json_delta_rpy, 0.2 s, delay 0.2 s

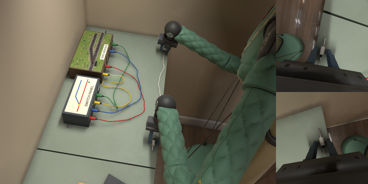R 579 -226 16, 17 -26 -95, -94 -33 -8, 31. L 367 370 16, -2 31 -95, 94 33 9, 32. Camera 211 1047 1174, 23 -60 -77, -89 -46 8

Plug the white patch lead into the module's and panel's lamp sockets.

{"right": {"grip": 0.00}, "left": {"position": {"x": 0.6, "y": -0.4, "z": -0.5}, "grip": 0.00}}
